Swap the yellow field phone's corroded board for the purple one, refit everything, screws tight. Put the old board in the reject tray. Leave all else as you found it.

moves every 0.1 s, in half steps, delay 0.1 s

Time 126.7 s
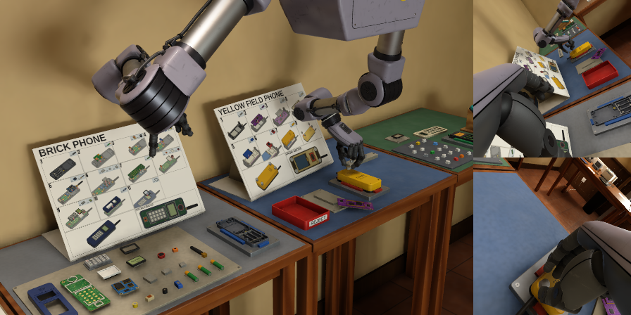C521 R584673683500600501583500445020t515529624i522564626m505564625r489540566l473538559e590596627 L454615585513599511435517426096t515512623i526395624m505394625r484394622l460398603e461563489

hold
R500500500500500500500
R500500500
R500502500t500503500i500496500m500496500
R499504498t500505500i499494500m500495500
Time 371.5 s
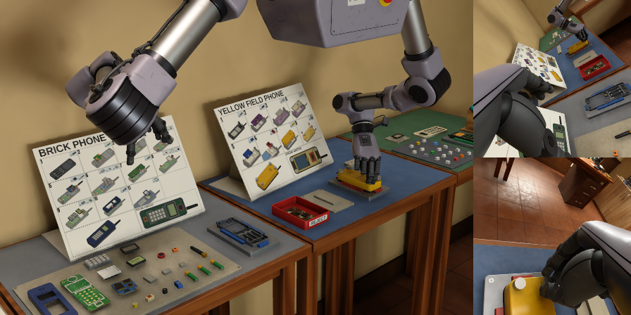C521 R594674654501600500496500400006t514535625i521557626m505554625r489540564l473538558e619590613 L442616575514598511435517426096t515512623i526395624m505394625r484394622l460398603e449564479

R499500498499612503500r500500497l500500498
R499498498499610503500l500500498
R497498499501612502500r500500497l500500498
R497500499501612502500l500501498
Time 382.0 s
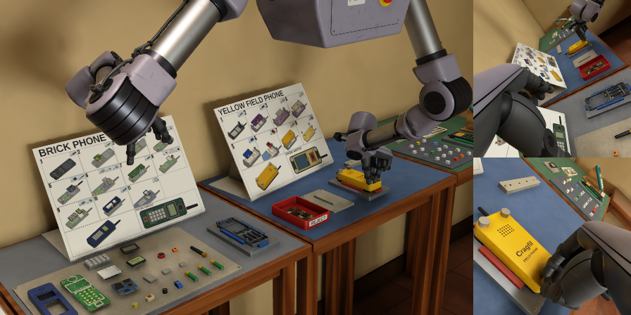C521 R595674654499600500571500570006t514535624i521556625m505554625r488543556l472540551e613590572 L442616574513599511435517426096t515512623i526395624m505394625r484394622l460398603e449564479

R500500500497614499500
R500500500498612501500
R500500500498610501500
R500500500496606500500t504512497i499492497m500498499
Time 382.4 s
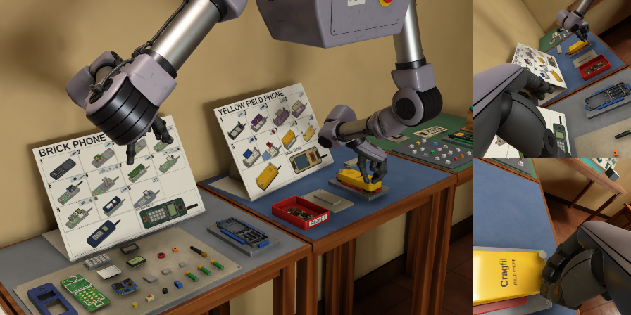C521 R595674654500600502599501484005t514535624i521556625m505554625r488543556l472540551e601597590 L442616575513599511435517426096t515512623i526395624m505394625r484394622l460398603e449564479

R500500500496572500500
R500500500496530502500
R500500500498506501500
R500500500
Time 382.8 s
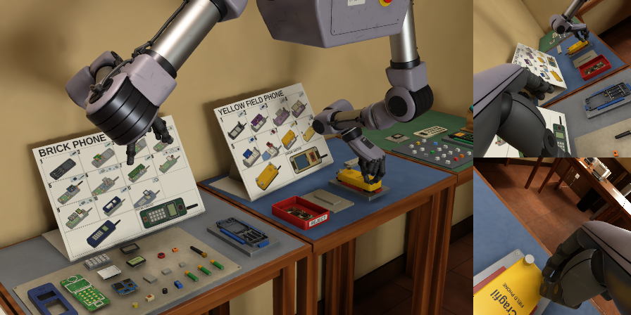C521 R595674654500600501583500444006t515535625i521556625m505554625r488543556l472540551e602597598 L442616575514599511435517426096t515512623i526395624m505394625r484394622l460398603e449564479

hold
Rt503510497i499492497
R500500500498496501500t501504499i500497499m500499500
R500500500500488500500t500499500i500501500m500501500
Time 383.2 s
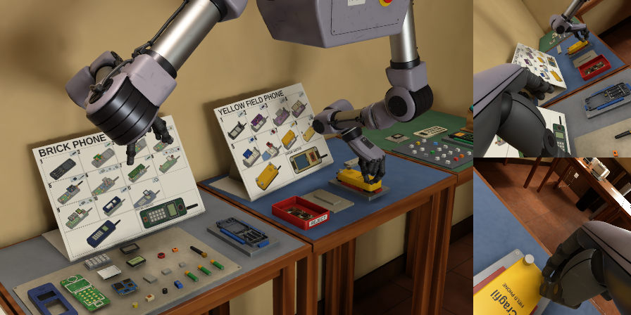C521 R595674654500600500584500445006t515534625i521557626m505554625r488543556l472540551e602597598 L442616575514599511435517426096t515512623i526395624m505394625r484394622l460398603e449564479

R500498500500454500500
R498498501500414500500t500499500i500501500m500501500
R498498501500392500500m500501500
R498498501500388500500t500498500i500502500m500503500
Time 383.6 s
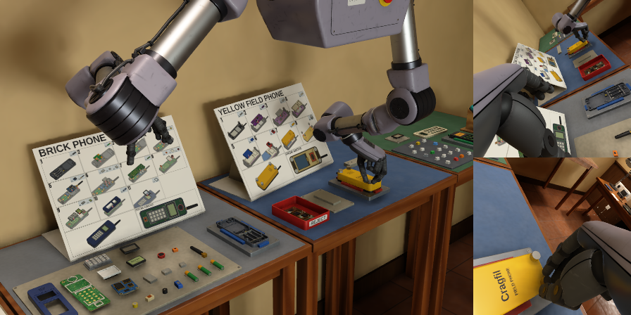C521 R595674654500600499600500497009t515533625i521559626m505555625r488543556l472540551e602596586 L442616575514599511435517426096t515512623i526395624m505394625r484394622l460398603e449564479

R498498501502386499500t500495500i501506500m500508500r500499502l500499502
R498498501503384501500t500496500m500508500r500498506l500499504
R499498498501386502500t500499499i500503499m500505500r500497507l501498505
R502498499501386502500r500498506l500498505
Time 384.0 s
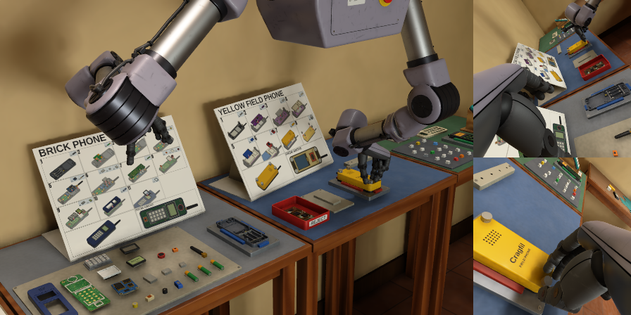C521 R594674654501600499568500573020t515529625i522564626m505563625r489541561l473539555e613590572 L442616575514598511435517426096t515512623i526395624m505394625r484394622l460398603e449564479

R499500498501382502500t500501500r500499504l500499504
R501500497501384502500r500500503
R500498500501402502500l500500502
R500498500501424502500
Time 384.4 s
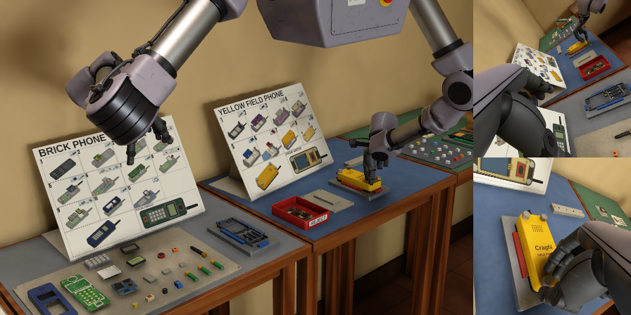C521 R594674654502600500500500600019t515530625i522564625m505563625r489540565l473538559e627582570 L442616575514598511435517426096t515512623i526395624m505394625r484394622l460398603e449564479

R500498500501434502500
R502498499499436503500
R503498501499438503500
R501500502500440500500
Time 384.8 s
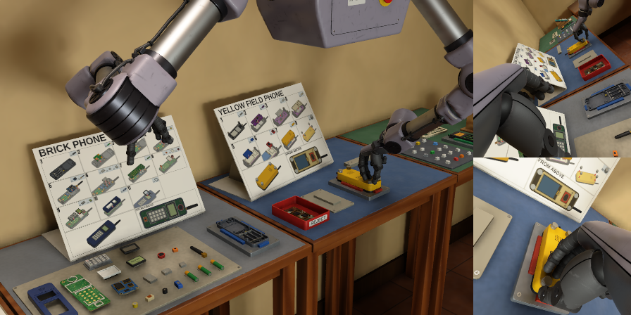C521 R595674653500600500451500587019t515530625i522564625m505563625r489540566l473538560e637577575 L442616575514598511435517426096t515512623i526395624m505394625r484394622l460398603e449564479

R500502500500442500500
R500500500500438500500
R502500499497432499500
R500500500497428499500
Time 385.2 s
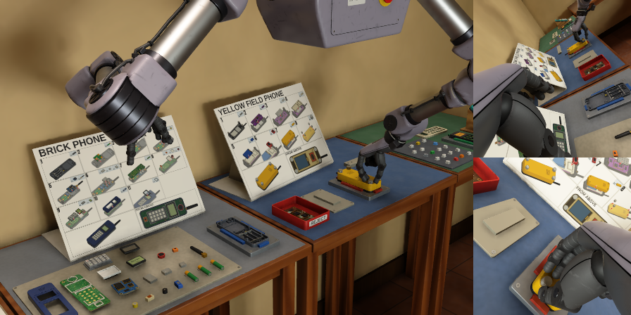C521 R595674654501600501418500557019t515530625i522564625m505563625r489540566l473538560e645573586 L442616575514598511435517426096t515512623i526395624m505394625r484394622l460398603e449564479

R500498500498420501500
R499498498498408501500
R500498500497400499500
R500500500497390499500
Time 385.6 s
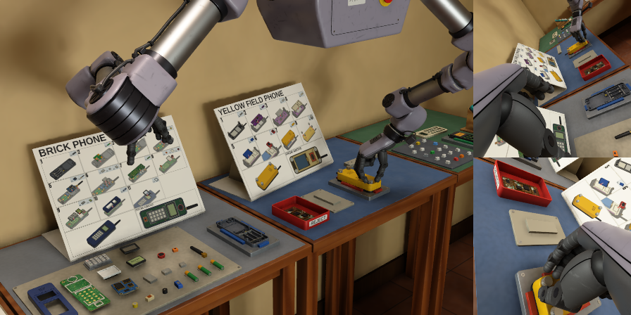C521 R595674654501600501401501487019t515530625i522564625m505563625r489540566l473538560e648571607 L442616575514599511435517426096t515512623i526395624m505394625r484394622l460398603e449564479

R501500502497386499500
R501500502497386499500
R501500502497386497500
R502500499497384497500
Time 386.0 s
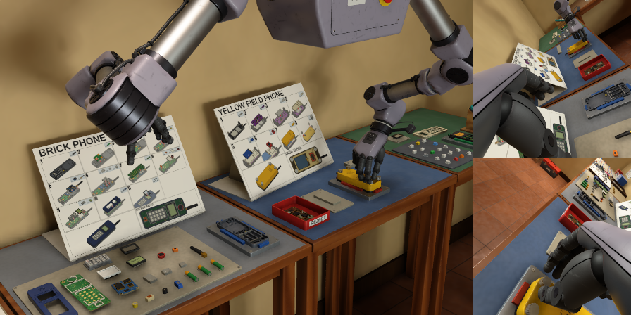C521 R595674654499600502444501417019t515530625i522564625m505563625r489540566l473538560e634582615 L442616575513599511435517426096t515512623i526395624m505394625r484394622l460398603e449564479

R500500500498384496500
R501502502500386496500
R500500500498396494500
R499498498498438494500
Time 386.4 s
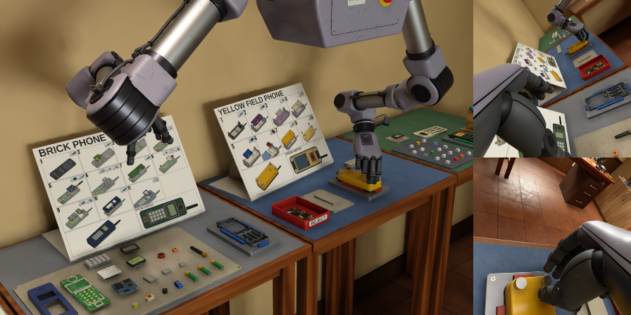C521 R595674654498600500524501403019t515530625i522564625m505563625r489540566l473538560e614593611 L442616575513599511435517426096t515512623i526395624m505394625r484394622l460398603e449564479

hold
hold
hold
R500502500t500503500m500499501
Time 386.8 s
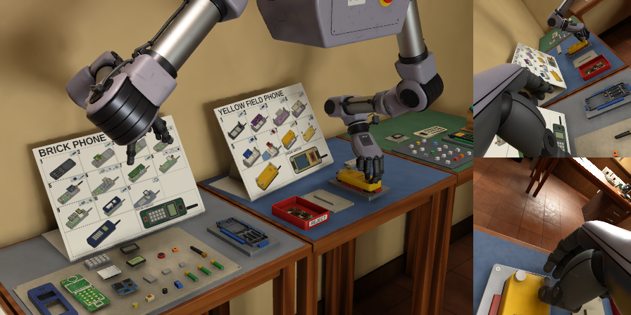C521 R595674654500600500533500405019t515530625i522564625m505563625r489540566l473538560e611594610 L442616575514599511435517426096t515512623i526395624m505394625r484394622l460398603e449564479

R500504500t500506500i500497501m500496501
Rm500495500
R499502498t500506499i500496500m500494499
R501502497500504500500t500500499i499494500m500494500
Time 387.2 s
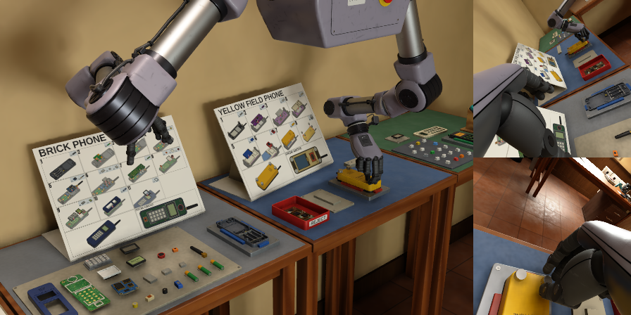C521 R595674654500600500533500405011t515534625i522561626m505559626r489540566l473538560e611594610 L442616575514599511435517426096t515512623i526395624m505394625r484394622l460398603e449564479

R501502497500508500500t500499500i499494500m500495500
R502502499500510500500i500499500m500495500
R500500500500514500500t501506499i500499499m500499499
R498500501500524500500t502511497i500498498m500499498r500500498l500500498
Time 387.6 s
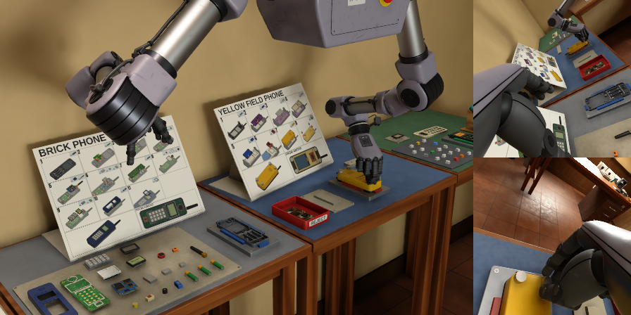C521 R595674654500600500525500403008t514533625i521558626m505555626r489540566l473538560e613593611 L442616575514599511435517426096t515512623i526395624m505394625r484394622l460398603e449564479

R500500500500538500500t502513496i500496498m500498498r500500497
R502500499500566500500t501509497l500500497
R502500499501594502500r500500497
R499498498501610502500t501510497i500495498r500500497l500500498
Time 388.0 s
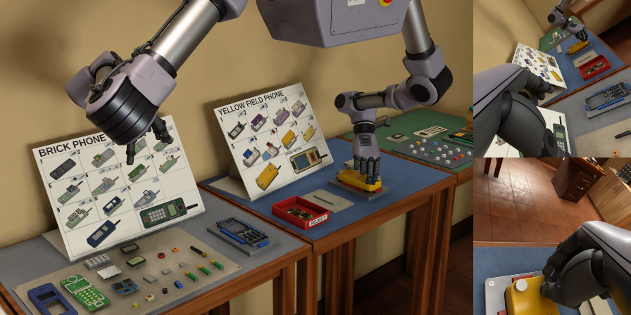C521 R595675654501600501478501403007t514535624i521558625m505555625r489540562l473538557e624588614 L442616575514598511435517426096t515512623i526395624m505394625r484394622l460398603e449564479

R499498498501612502500t502511497i500494498m500496498l500500498
R499498498499612503500r500500497l500500498
R497498499499612503500l500500498
R497498499501610502500r500501497l500501498
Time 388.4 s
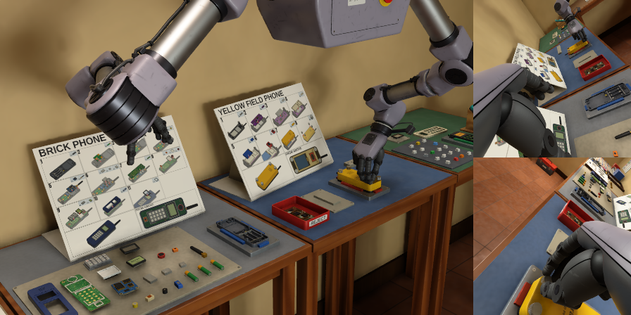C521 R595674654501600500418501442006t514536624i521558625m505555625r489540559l473538555e638579614 L442616575514598511435517426096t515512623i526395624m505394625r484394622l460398603e449564479

R497498499503610501500l500501498
R498498501503604501500
R498500501503596501500t503511496r500501499l500501498
R498500501503586503500
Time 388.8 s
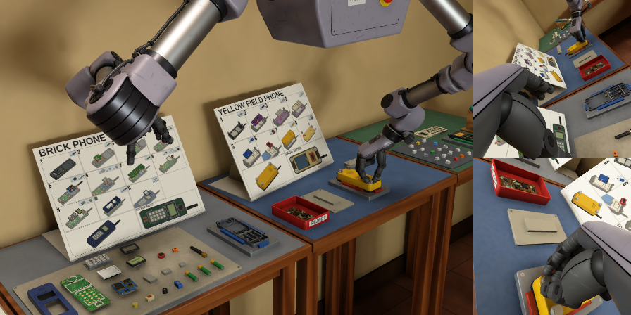C521 R595674654502600499403502526006t514536624i521558625m505555625r488541557l473539552e648571600 L442616575514598511435517426096t515512623i526395624m505394625r484394622l460398603e449564479

R498498501503576503500
R498498501503570501500
R498498501502568499500
R496500502504564498500
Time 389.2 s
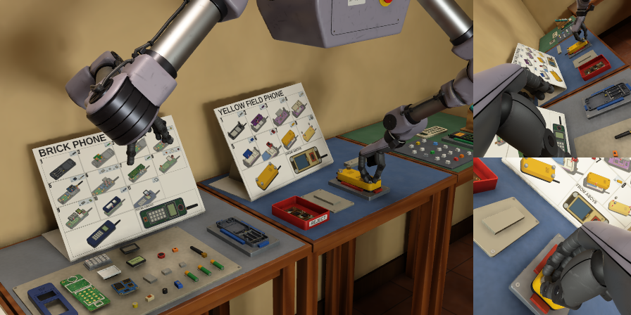C521 R595674654500600498431501572006t515536624i521558625m505554624r488542556l472539551e642575583 L442616574514599511435517426096t515512623i526395624m505394625r484394622l460398603e449564479

R496500502504560498500
R496500502503560501500
R496500502503568501500
R496500502502580499500
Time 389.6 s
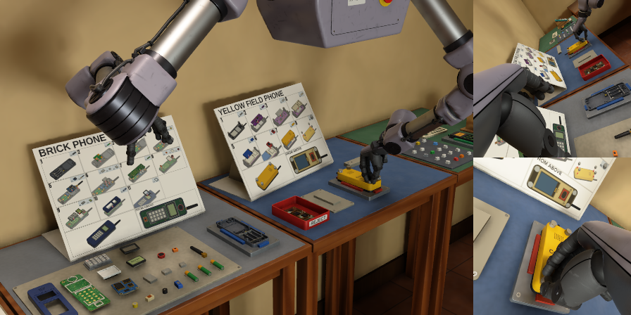C521 R595674654500600499471501596006t515536624i521558625m505554624r488542556l472539551e634579574 L443616575514598511435517426096t515512623i526395624m505394625r484394622l460398603e449564479

R497500503502592499500
R500500504503602501500
R499498503502608499500
R499498503500612500500
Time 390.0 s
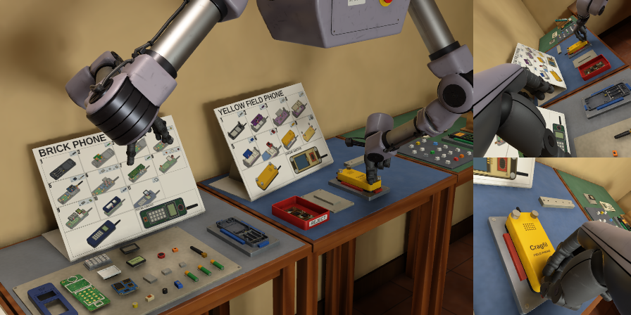C521 R595674654500600500544500590006t514535624i521558625m505554624r488542556l472539551e619586570 L442616574513599511435517426096t515512623i526395624m505394625r484394622l460398603e449564479

R499500503500612500500
R501500502499610498500
R501500502499610498500
R501498502497610499500
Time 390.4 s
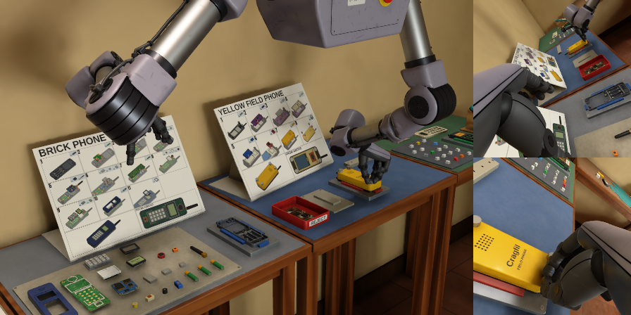C521 R595675654500600501596500528006t514535624i521558625m505554624r488542556l472539551e605594579 L442616574513599511435517426096t515512623i526395624m505394625r484394622l460398603e449564479

R501500502497612499500
R501500502498612501500
R502500499498596501500
R502498499496556500500
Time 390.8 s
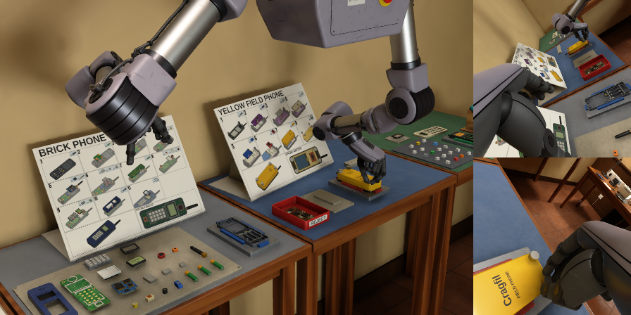C521 R595675654500600502587501451006t514536624i521558625m505554624r488542556l472539551e601597596 L442616575513599511435517426096t515512623i526395624m505394625r484394622l460398603e449564479

hold
R500500500498502501500
Rm500498499r500501499l500501500
Rt502508498i500496499m500499500
R500500500500494500500t500502500i500499500r500500501l500499500
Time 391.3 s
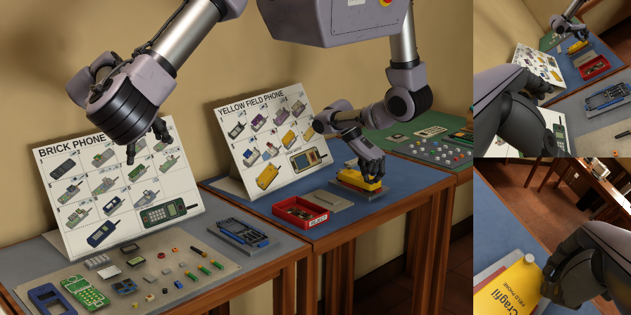C521 R595674654500600500583500445006t514536624i521558625m505554624r488543556l472540551e602597598 L442616575514599511435517426096t515512623i526395624m505394625r484394622l460398603e449564479

R500498500500478500500t500499500i500501500m500500499r500499501l500499500
R500498500500438500500m500501500
R501498502500402500500t500499500
R498498501500388500500t500499500i500501500m500502500
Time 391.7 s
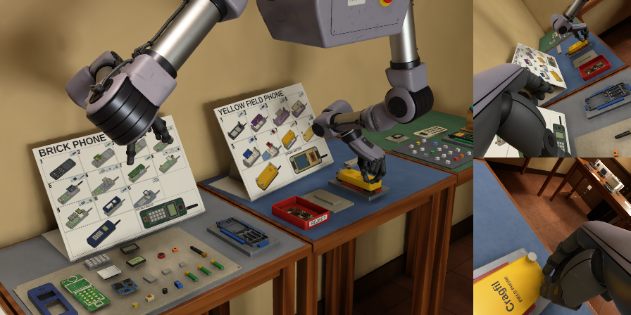C521 R595674654500600500597500474009t514534624i522560625m505556625r488542557l473539551e601597589 L442616575514599511435517426096t515512623i526395624m505394625r484394622l460398603e449564479

R498498501500386500500t500496500i500504500m500504500
R498498501502388499500i500503500
R499498498502384499500t500498500m500503500
R499500498500384500500m500503500r500499502l500500502
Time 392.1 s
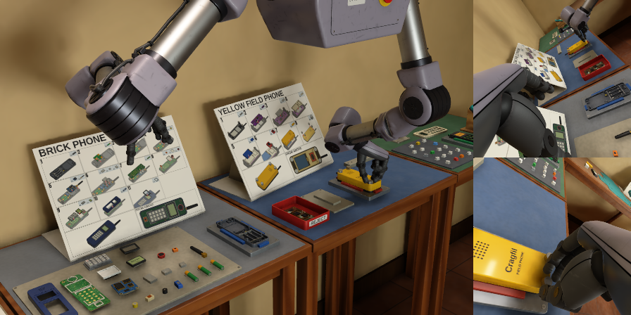C521 R594674654501600500589500546015t514531624i522562625m505559625r488542557l473539551e607593576 L442616575514599511435517426096t515512623i526395624m505394625r484394622l460398603e449564479

R500500500501384502500i500501500m500503500r500499505l500499505
R500500500502386504500r500499505l500499505
R501500497501390502500t501499500m500502500r500499506l500499505
R501498497499410503500r500499505l500499504
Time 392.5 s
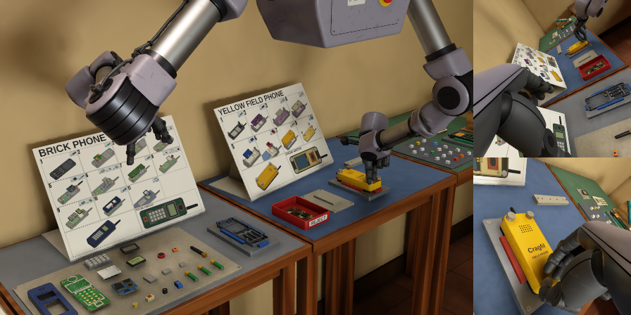C521 R594674654501600500521500598017t514531624i522563625m505562625r489541561l473538555e624584570 L442616575514598511435517426096t515512623i526395624m505394625r484394622l460398603e449564479

R500498500499426503500
R502500499499434503500
R503500501499436503500
R503498501500440500500
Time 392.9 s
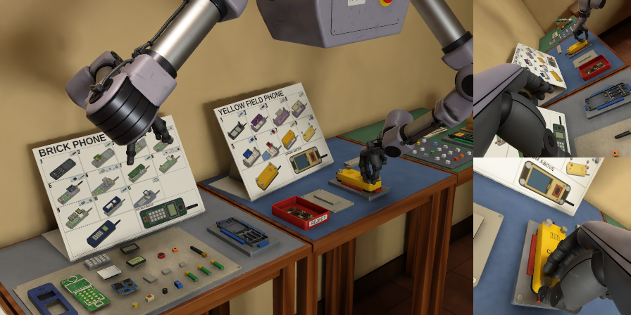C521 R594674654501600500462500592019t515530624i522563625m505563625r489540566l473537559e636578575 L442616575514598511435517426096t515512623i526395624m505394625r484394622l460398603e449564479

R500498500500440500500
R500500500500440500500
R500502500499436498500
R500500500497430499500
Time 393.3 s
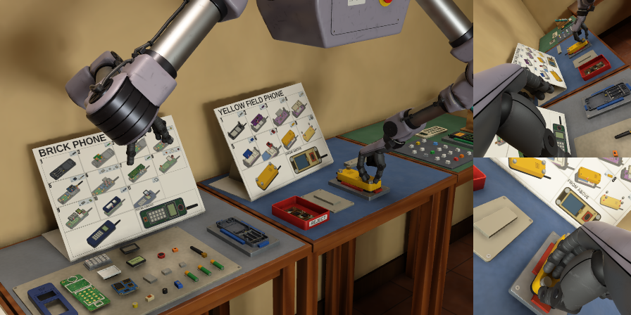C521 R595674654500600501425500567019t515530624i522563625m505563625r489540566l473537559e644574584 L442616575514598511435517426096t515512623i526395624m505394625r484394622l460398603e449564479

R500498500498424501500
R500498500498414501500
R500500500497402499500
R499498503497390499500
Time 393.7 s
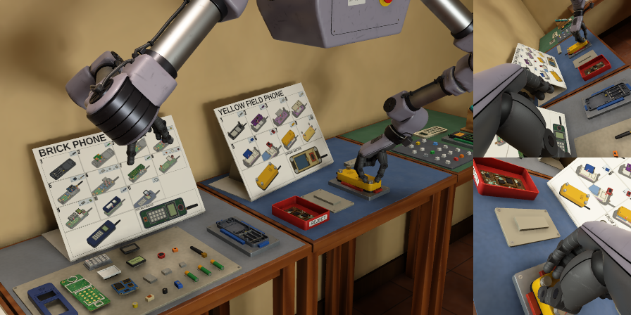C521 R595674654501600501400501506019t515530624i522563625m505563625r489540566l473537559e648570606 L442616574514599511435517426096t515512623i526395624m505394625r484394622l460398603e449564479

R501498502496388500500
R502500499496384500500
R503502501497386499500
R503502501498384496500
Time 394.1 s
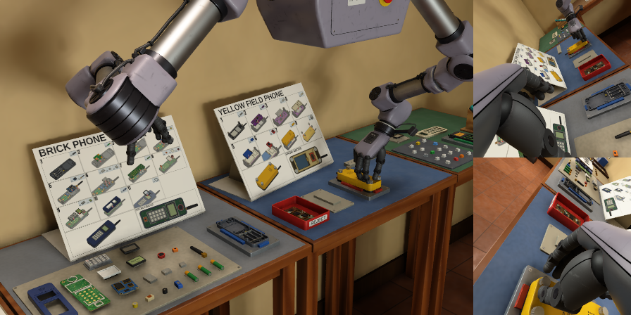C521 R595674654500600501422500438019t515530624i522564625m505563625r489540566l473537559e640577613 L442616575513599511435517426096t515512623i526395624m505394625r484394622l460398603e449564479

R501500502498384496500
R500500500498384494500
R498500501499388494500
R497498499498420496500
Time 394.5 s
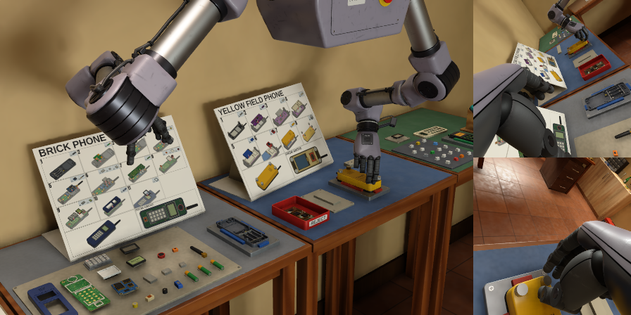C521 R595674654499600501497501400019t515530624i522564625m505563625r489540566l473537559e620590613 L442616575513599511435517426096t515512623i526395624m505394625r484394622l460398603e449564479

R499498498498466496500
R503498503500492496500
hold
hold
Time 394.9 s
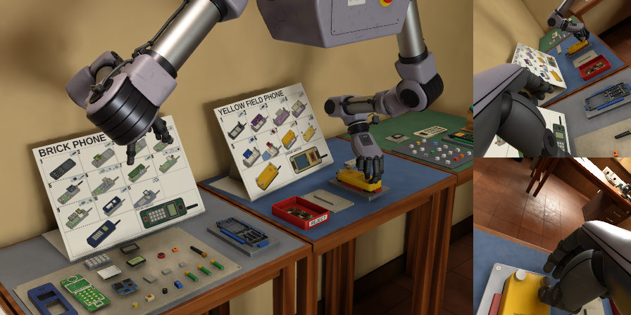C521 R595674654500600500533500406019t515530624i522564625m505563625r489540566l473537559e611594610 L442616575514599511435517426096t515512623i526395624m505394625r484394622l460398603e449564479

R501502497t500504500i500496500m500497500
R501504497i500495500m500496500
R501504497t500504500
R499504498t500504500i500495500m500496500
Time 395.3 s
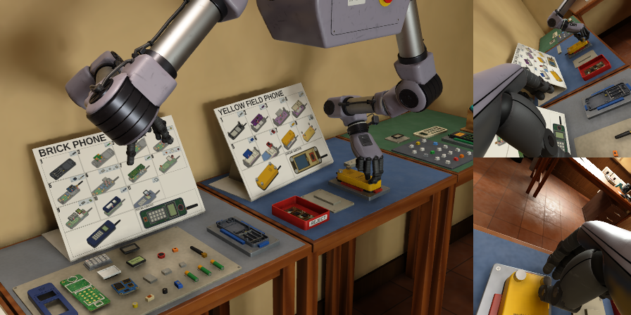C521 R595674654500600500533500406014t515532624i522561625m505561625r489540566l473537559e611594610 L442616575514599511435517426096t515512623i526395624m505394625r484394622l460398603e449564479

R499504498500502500500t500499500i500495500m500496500
R499502498500506500500i500499500m500496501
R502500499500510500500m500496501
R500500500500514500500m500495500
